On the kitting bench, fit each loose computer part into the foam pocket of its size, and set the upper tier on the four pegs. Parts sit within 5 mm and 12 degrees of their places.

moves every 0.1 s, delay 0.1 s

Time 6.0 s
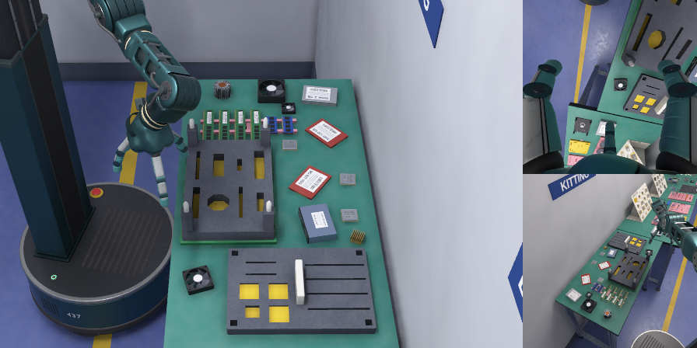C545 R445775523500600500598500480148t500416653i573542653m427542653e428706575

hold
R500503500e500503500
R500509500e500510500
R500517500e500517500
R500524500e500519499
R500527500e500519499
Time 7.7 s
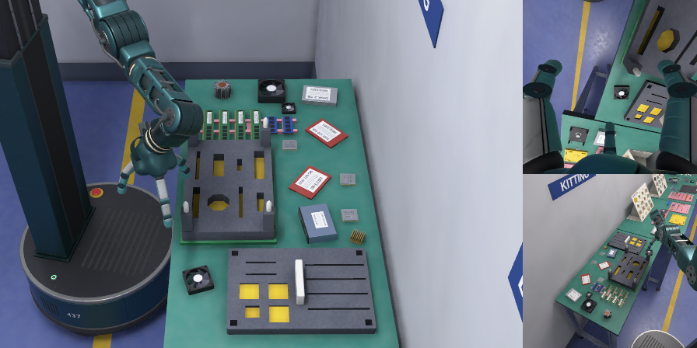C545 R450792523502600498599497487147t500418653i571541653m429541653e431723577

R541511506494482495500t500510500i491495500m509495500
R541510507494482495500t500507500i491495500m509495500
R540510509495482494500t500505500i491495500m509495500
R540509511496482495500t500505500i491495500m509495500
R541508513495482495500t500506500i491495500m509495500
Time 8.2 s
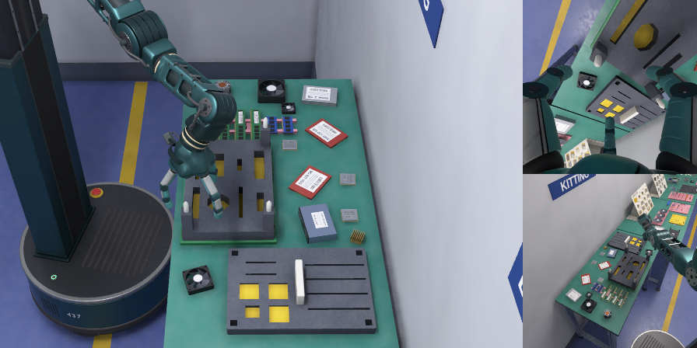C545 R472798527514599492597488522115t500432653i556532653m444532653e438729585

R541507515495482495500t500507500i490495500m510494500
R540508518495481495500t500508500i490494500m510494500
R540507520496481496500t500508500i490494500m510494500
R538507522496482496500t500508500i490494500m510494500
R538506524496482496500t500508500i490494500m510494500
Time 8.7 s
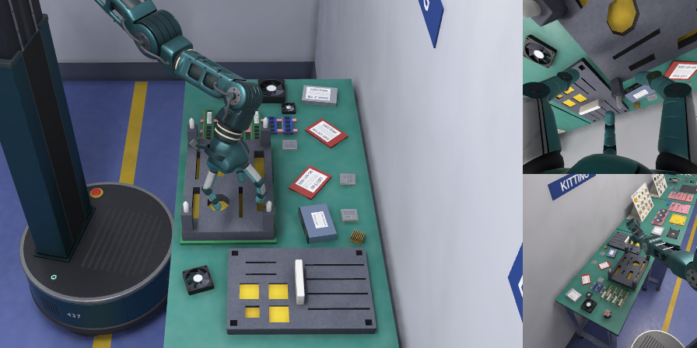C545 R492802536524597491584484552089t500442653i543525653m457525653e444734593

R537507528496482497500t500508500i489494500m511494500
R536506531496481497500t500511500i495497500m505497500
R535506534496481497500t500512500i495497500m505497500
R533507537496481498500t500512500
R531507539496481498500t500503499i494496498m506496498
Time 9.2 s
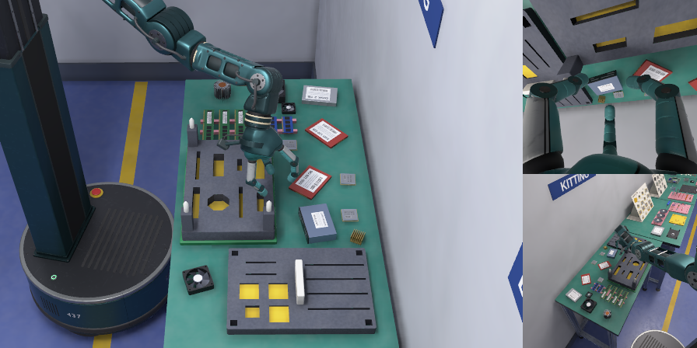C545 R514805554533594494557485581059t500459653i531518653m469518653e450740607

R528508542497481499500t500509497i486492495m514492495
R527508544497481500500t500502499i499499499m501499499
R524508547497481501500t500508499i495497499m505497499
R520509550497481501500t500500502i508504503m492504503
R516510552497482502500t500499501
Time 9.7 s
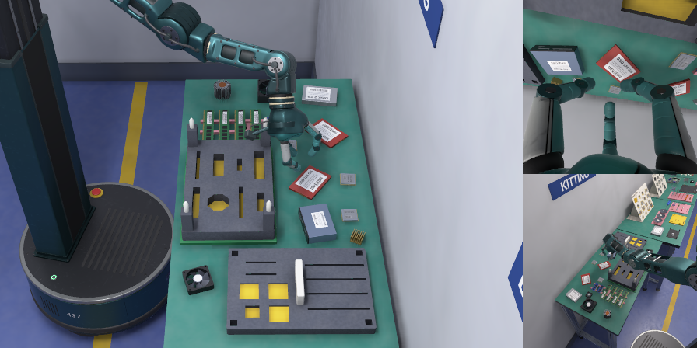C545 R528810578533594500524491597041t500468651i523513651m477513651e452746620

R513510552497482503500
R509511554497482504500
R505511554497482504500
R499512554498483505500
R496512554498484506500
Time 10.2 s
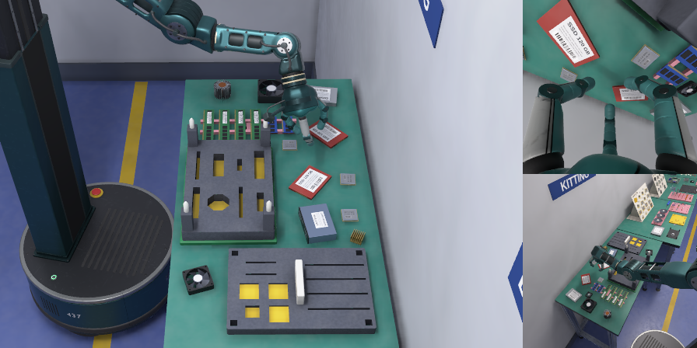C545 R533815607526597505491498600051t500466652i529517653m471517653e452753635

R492513554497484507500
R488513553496484507500
R484512552496484508500
R481512550497484509500
R477511548496484509500
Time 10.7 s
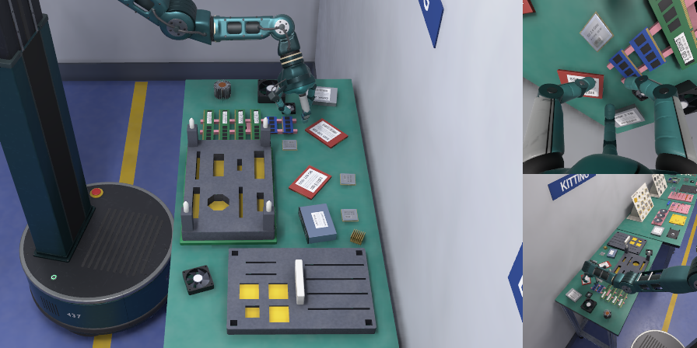C545 R526822636510599503462501592052t500466652i529517653m471517653e447759649

R477510544496485509500
R485507527498491506500
R495502509
hold
R500500499
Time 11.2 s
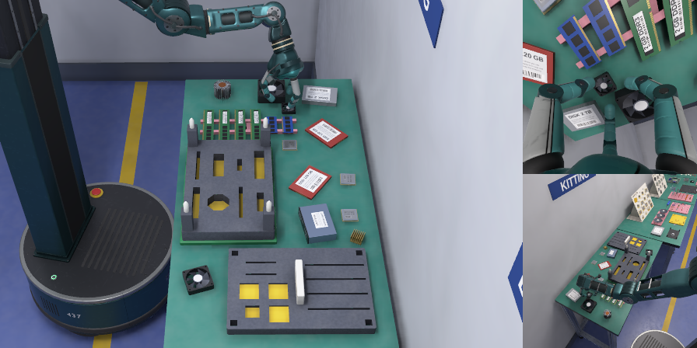C545 R518826651500600500446500584052t500466652i529517653m471517653e444762655

R500501499
R499506500
R498512499500501500500
R499516499
R500516499
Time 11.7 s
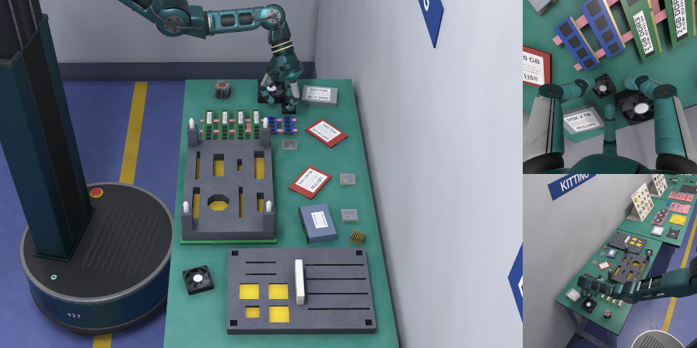C545 R517829651500600500447500585052t500466652i529517653m471517653e444761655

R500511500
R500506500
hold
R500501500
Rt500502500i497498499m503498499
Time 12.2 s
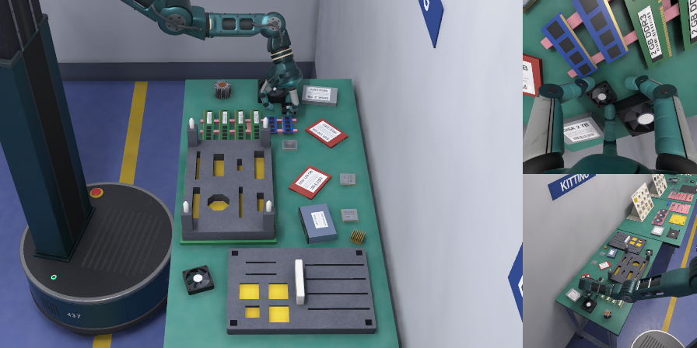C545 R518834651500600500447500585052t500466652i529517653m471517653e445761655

Rt500508500i492495499m508495499
Rt500512500i489494500m511494500
Rt500506500i490494500m504498500
Rt500498499i490494500m499501499
Rt500505498i498499499m506497498
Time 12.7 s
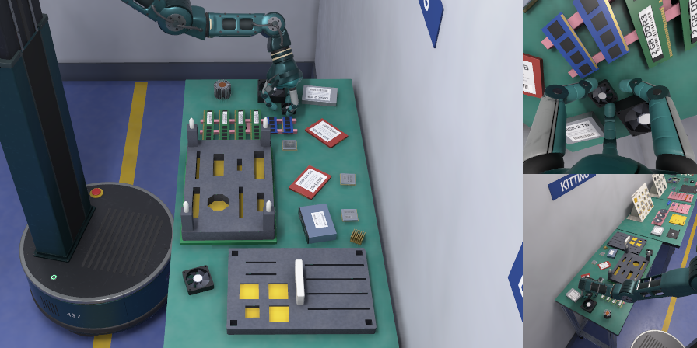C545 R518834650500600500447500585039t500470654i519511653m473515654e445761655

Rt500510497i496498497m512493496
Rt500515496i493496494m517490494
Rt500515495i491495494m518490493
R500499500i493496496
R500498500i497498499
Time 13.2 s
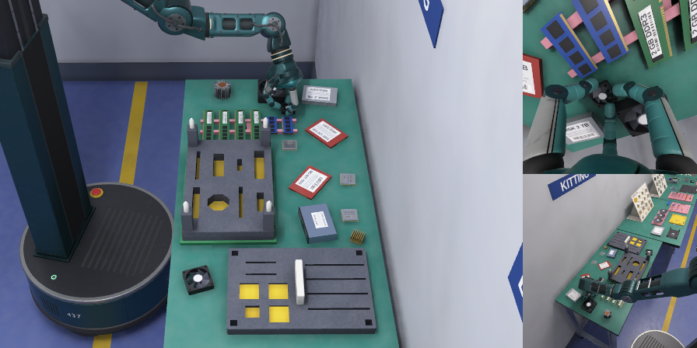C545 R518834650500600500447500585030t500471653i509505647m474515653e445761655

R500497500i499500500
hold
R500498500
R500497500
R500497500
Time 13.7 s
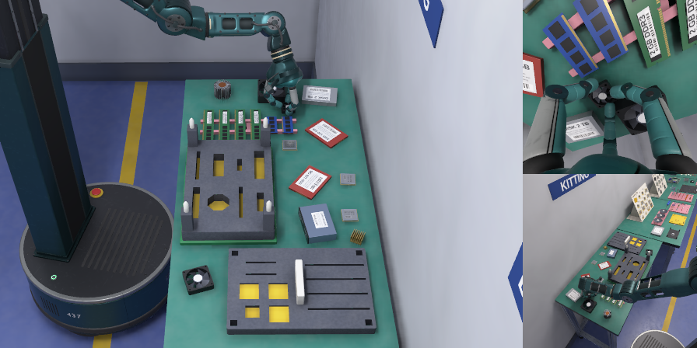C545 R518833650500600500447500585029t500471653i508505647m474515653e445761655

R500497500
R500496500
R500494500
R499490500
R499484500
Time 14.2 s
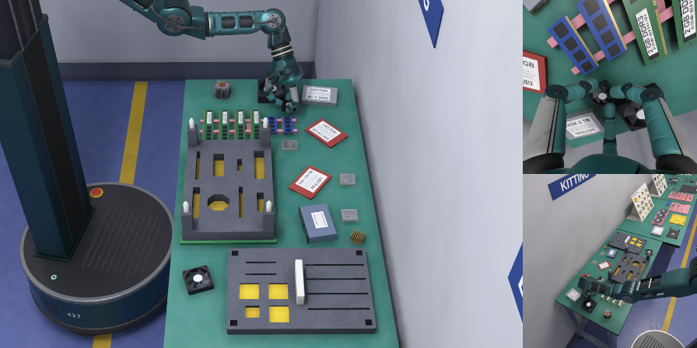C545 R518830650500600500447500585029t500471653i508505647m474515653e444762655

R500474500
R500466500
R500460500i500501501m517489493
R500456500m517488493
R500455500m517488492
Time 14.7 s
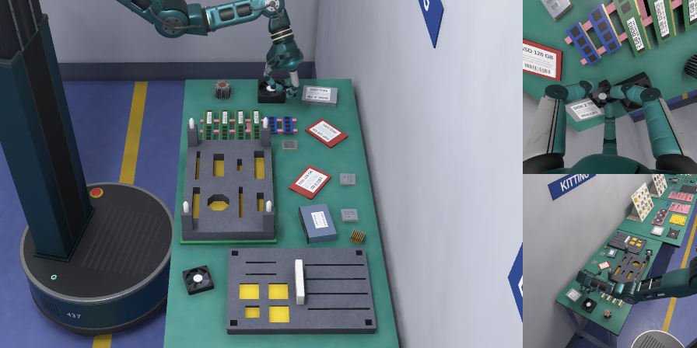C545 R517813650500600500447500585029t500471653i508505647m474515653e443762655

R500458500i499501500m517488493
R500466500i499501500m517488493
R500475500i499501500m517488493
R500487499i499501500m517488493
Ri499501499m517488492
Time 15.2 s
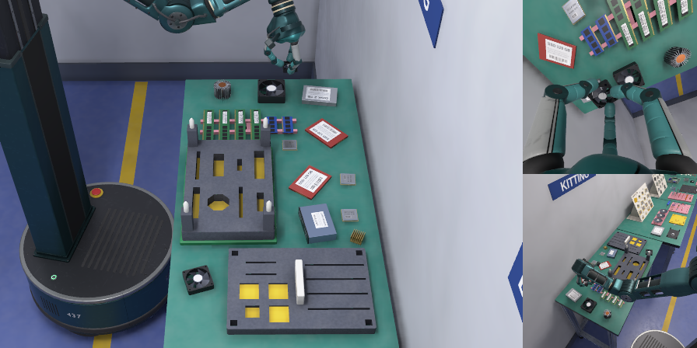C545 R517795651500600500447500585029t500471653i508505647m474515653e446759655

Ri499501499m517488492
R500500500i499501500m517488493
Ri499501500m517488492
Ri499501500m516488492 B500500495
Ri499501500m516488492 B500500488
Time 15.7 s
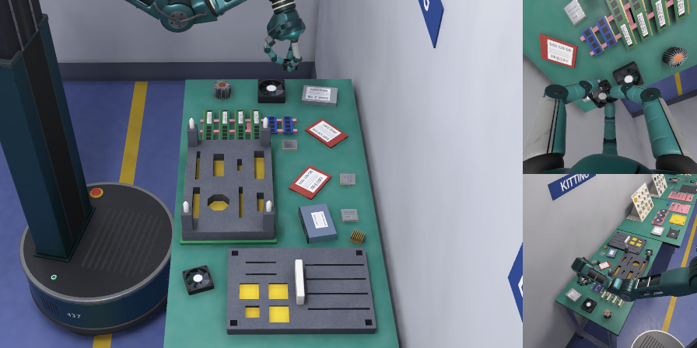C545 R517794650500600500447500585029t500471653i508505647m474515653e447759655

R500500500i499501500m516488493 B500500478
R500500499i499501500m516488493 B500500469
Ri500501500m516487493 B500500460
Ri500501500m516487493 B500500452
R500500499i500501500m516487492 B500500445
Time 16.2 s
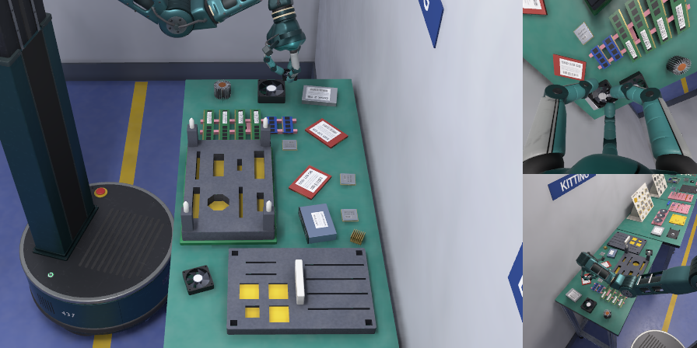C545 R517794634500600500457500590029t500471653i508505647m474515653e447759645

Ri500501500m516487492 B500500439
R499500499i500501501m516487493 B500500434
Ri500501501m516487493 B500500428
Ri500501501m516487493 B500500424
R500499499t499514495i499501500m516487493 B500500421
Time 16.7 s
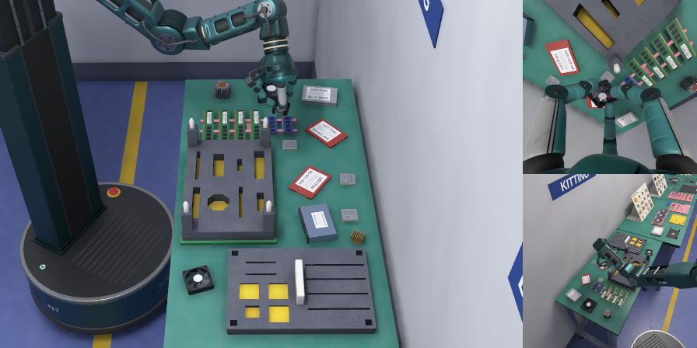C545 R508794597500600500480500598029t500471653i509505647m474515653e443759624

Rt499514495i499501500m516487493 B500500420
Rt499514495i499501500m516487493 B500500418
Rt499514495i499501500m516487493 B500500417
Rt499514495i499501500m516487493 B500500418
Rt499514495i499501500m516487493 B500500421
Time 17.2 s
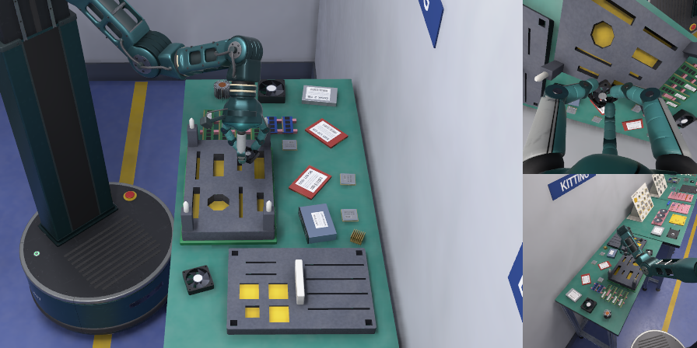C545 R485794555500600500511500599029t500471653i509505647m474515653e431759601

Ri499501500m516487493 B500500423
Ri499501500m516487493 B500500427
Ri499501500m516487493 B500500433
Ri499501500m516487493 B500500439
Ri499502500m516487493 B500500444
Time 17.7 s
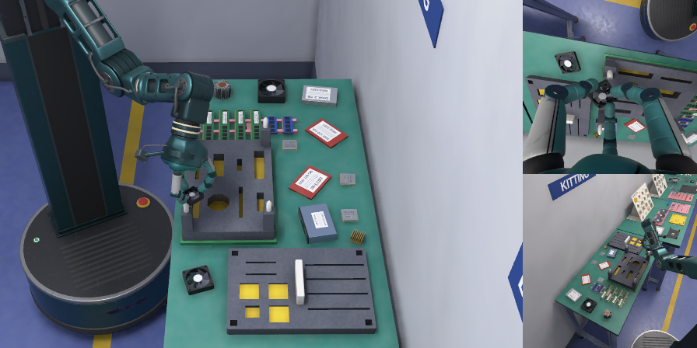C545 R455794526500600500537500593029t500471653i509505647m474515653e416759585

R501500501i499502500m516487493 B500500451
Ri499502500m516487493 B500500460
Ri499502500m516487493 B500500468
Ri499502500m516487493 B500500476
R501500501i499502500m516487493 B500500485
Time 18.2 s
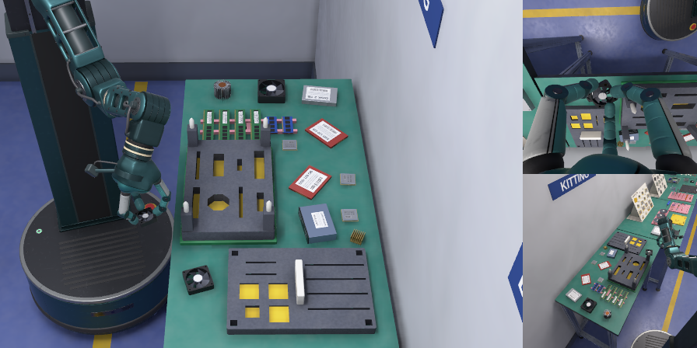C545 R435794513500600500552500586029t500471653i509505647m474515653e406759578

Ri499502500m516487493
Ri499502500m516486493 B505500500
Rt499514495i499502500m516486492 B513500501
Rt499514495i499502500m516486492 B522500500
Rt499514495i499502500m516486492 B530500500
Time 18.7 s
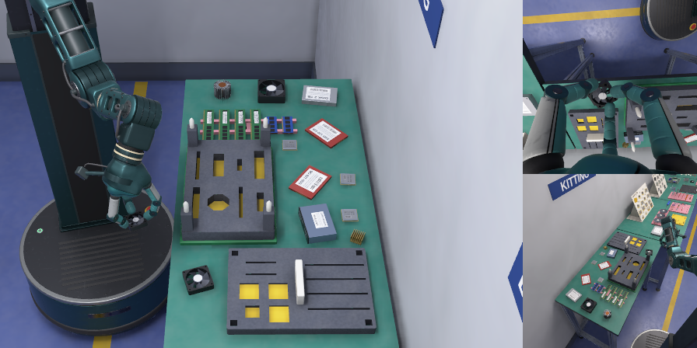C545 R433794510500600500553500585029t500471653i509505647m474515653e407759573

Rt499514495i500502500m516486492 B539500500
Rt499514495i500502500m516486492 B547500500
Rt499514495i499502500m516486492 B553500500
Rt499514495i499502500m516486492 B559500500
Rt499514495i499502500m515486492 B563500500
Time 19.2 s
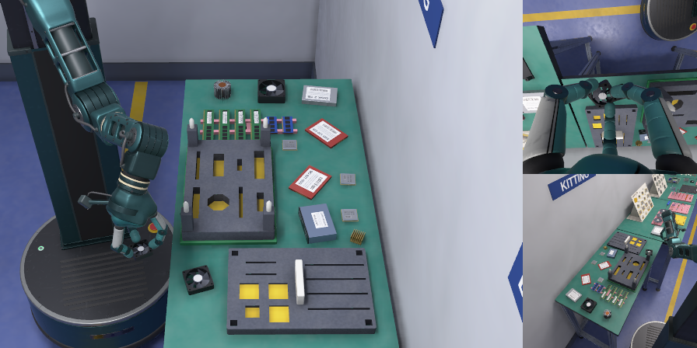C545 R439794486500600500553500585030t500471653i509505647m474515653e414759548

Rt499514495i499502500m515486492 B567500500
Rt499514495i499502500m515486492 B569500500
Rt499514495i499502500m515486493 B570500499
Rt499514495i499502500m515486493 B569500499
Rt499514495i499502500m515486493 B568500500
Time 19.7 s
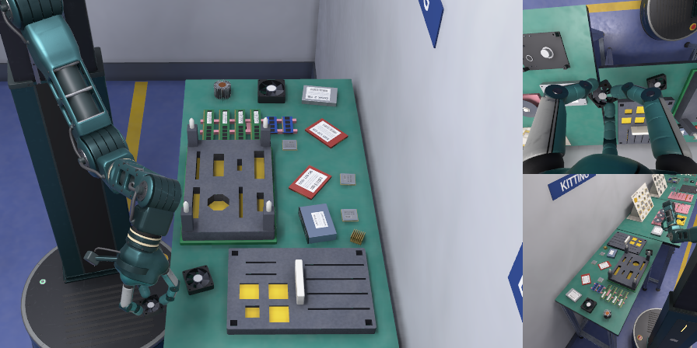C545 R448794449500600500553500585030t500471653i509505647m474515653e423759512

Rt499514495i499502500m515486493 B565500500
Ri499502501m515486493 B562500500
Ri499502501m515486493 B556500500
R500499501t499514495i499502500m515486493 B551500500
Ri498502500m515486493 B544500500
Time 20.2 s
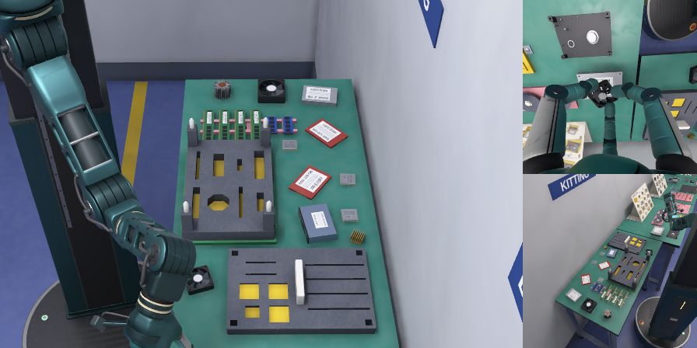C545 R457795417500600500553500585030t500471653i509505647m474515653e431759480

Ri498502500m515486493 B536500500
Ri498502500m515486493 B527500500
Rt499514496i498502500m515486493 B518500500
Rt499514496i498502500m515486493 B509500500
Rt499514495i498502499m515486493 B503500502
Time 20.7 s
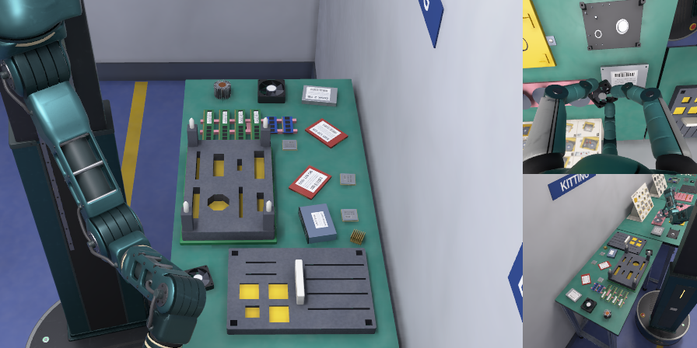C545 R461795401500600500553500585030t500471653i509505647m474515653e434759467

Rt499514495i498502499m515486493 B500500510
Rt499514495i498502499m515486493 B499500520
R501500500t499514495i499502500m515486493 B499500531
R502501500t499514495i499502500m515486493 B500500540
Rt499514495i499503500m515485493 B500500549
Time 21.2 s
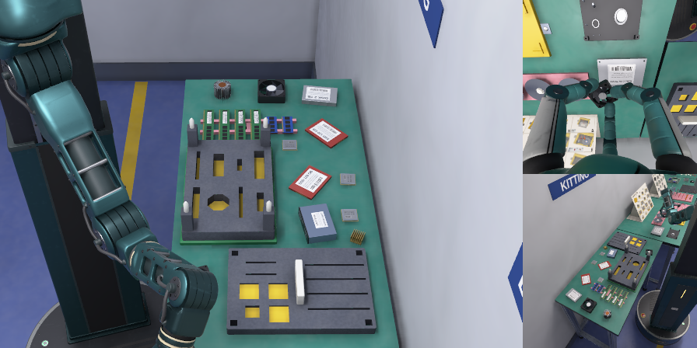C545 R470794407500600500547500588029t500471653i509505647m474515653e440759471

R501500501t499514495i499503500m515485493 B500500557
Rt499514495i499503500m515485493 B500500564
Rt499514495i499499500m516487493 B500500570
Rt499514495m516487493 B500500574
Rt499514495m516487493 B500500577
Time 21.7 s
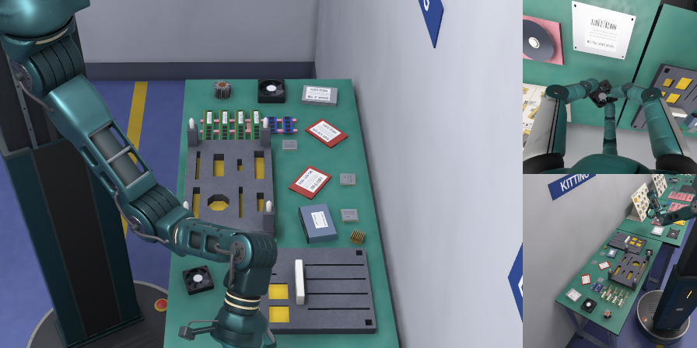C545 R499794429500600500525500597029t500471653i509505647m474515653e455759485

Rt499514495i502501501m515486493 B500500580
R500500501t499514495m515486493 B500500581
R500499501t499514495m515486493 B500500580
Rt499514495i498499500m516487493 B500500579
Rt499514495i498499499m516487493 B500500576
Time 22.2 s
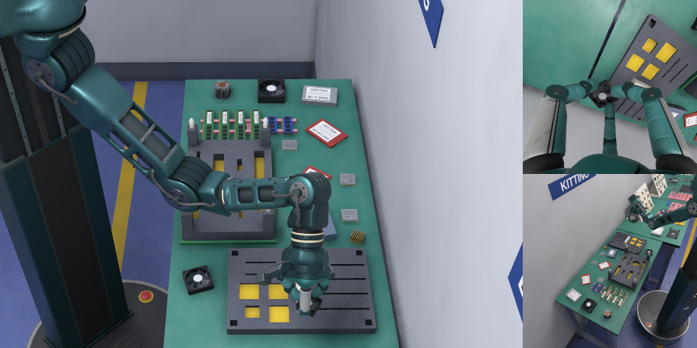C545 R524794462500600500499500600030t500471653i510506647m474515653e466759502

Rt499514495m516487493 B500500572
Rt499514495i501501501m515486493 B500500566
Rt499514495i502501501m515486493 B500500559
R500500499t499514495m515486493 B500500552
Rt499514495m515486493 B500500543
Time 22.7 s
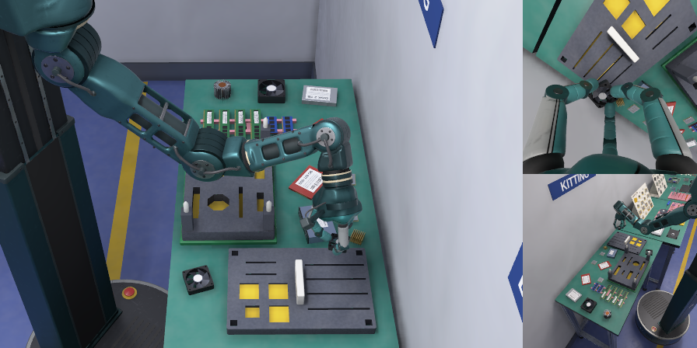C545 R541794501500600500471500596030t500471653i509505648m474515653e474759526

Rt499514495i497499499m516487493 B500500534
R499500499t499514495m516487493 B500500524
Rt499514495i500500499m515486493 B500500515
R500500498t499514495i501501501m515486493
R500500498t499514495i502501501m515486493
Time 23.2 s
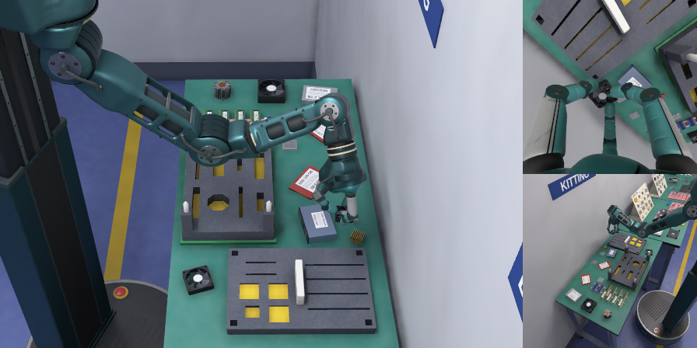C545 R544794516500600500461500592029t500471653i509505647m474515653e475759532

Rt499514495m515486493
Rt499514495m515486493
Rt499514495i497498499m516487493
Rt499514495m516487493
Rt499514495i500500499m515486493
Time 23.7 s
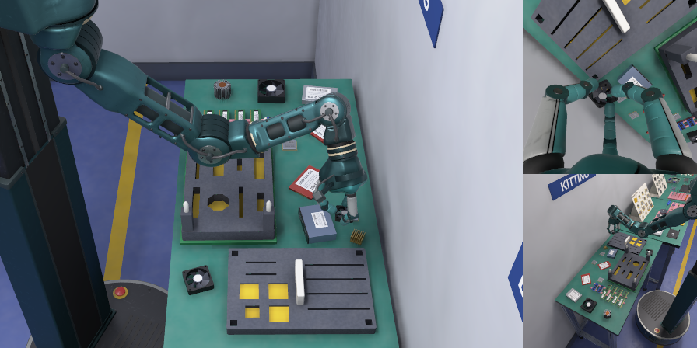C545 R544794516500600500462500592030t500471653i509505648m474515653e475759532

Rt499514495i502501501m515486493
Rt499514495m515486493
Rt499514495m515486493
R496500505t499514495i497499499m516487493
R486500518500499501500t499514495i497498498m516487493
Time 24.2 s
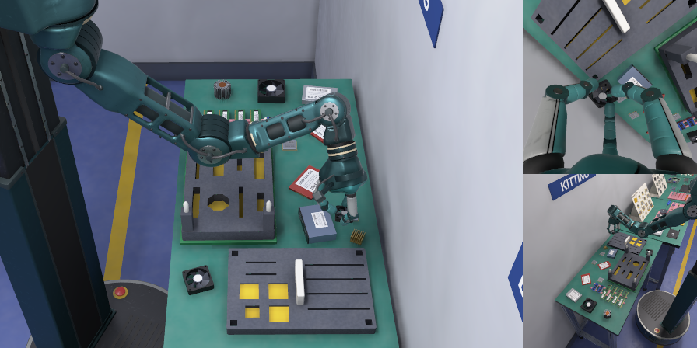C545 R544794516500600500462500592030t500471653i510506648m474515653e474759532

R476500532500498501500t499514495i500500499m515486493
R471500539500497501500t499514495i501501501m515486493
R469500541500497501500t499514495m515486493
R469500540500497502500t499514495i502501501m515486493
R469502540500496501500t499514495m515486493
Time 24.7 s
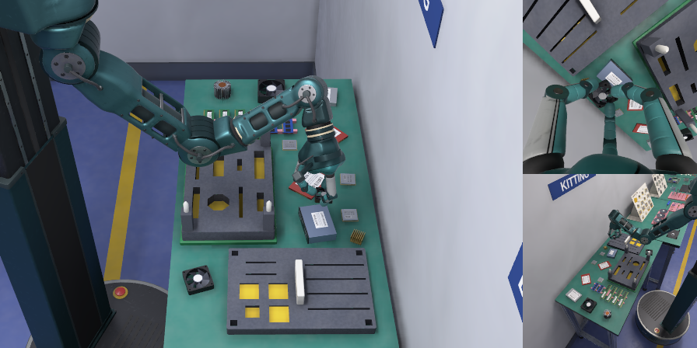C545 R530794534499600500458500591030t500471653i510506648m474515653e464768542

R469504540500494498500t499514495i497498498m516487493
R469507539499493496500t499514495m516487493
R470511539499493496500t499514495m516487493
R471517537500495498500t499514495i502501501m515486493
R474525534501497501500t499514495m515486493
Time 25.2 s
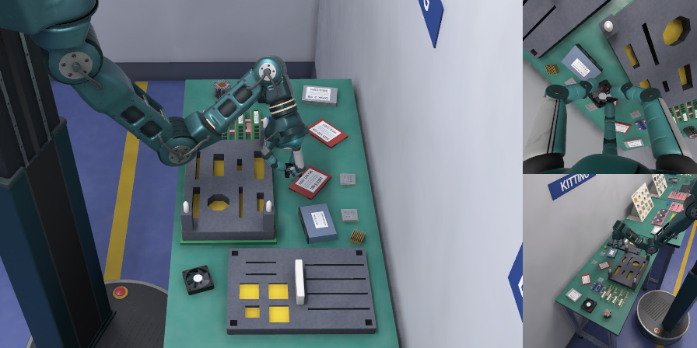C545 R513798555505600498448504585029t500471653i508505647m474515653e449777549

R479532528502499505500t499514495m515485493
R485538521502501508500t499514495m515486493
R491539514501502509500t499514495i497498499m516487493
R496533507t499514495m516487493
R499524502t499514495i500500499m515486493
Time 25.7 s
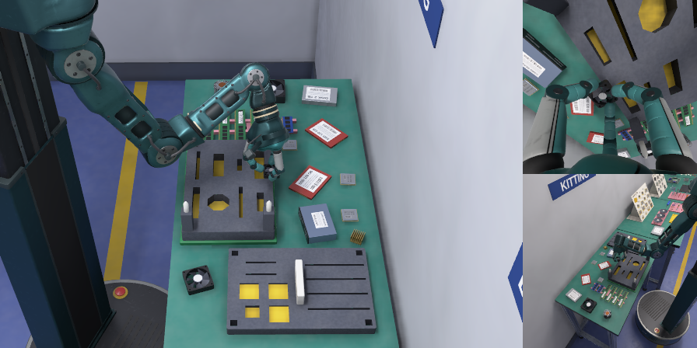C545 R504815567495600500448498585030t500471653i510506648m474515653e444778551

R499515500t499514495i502501501m515486493
R499507499t499509497i501501501m510490496
R500502500500500500500t500502499i500500501m502498499
Rt500499500i499500500m499500500
Rt500499500i500500499m499501500
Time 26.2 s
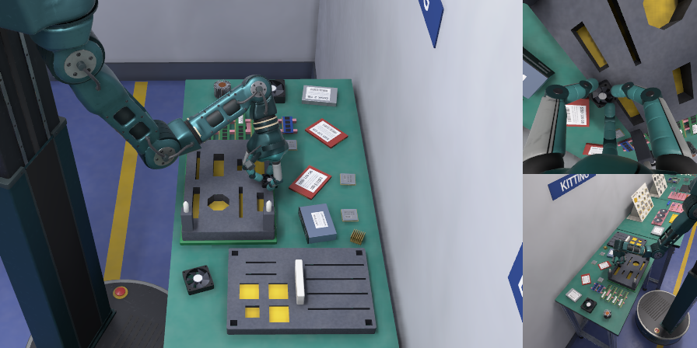C545 R504823567494600500448497585031t500471653i510506648m474515654e443779550

Rt500498500i501501500m499501500
Rt500498500i503501500m498501500
Rt500494499i511506502m495503499
Rt500494499i517510503m495503499
Rt500497499i516509504m498501499
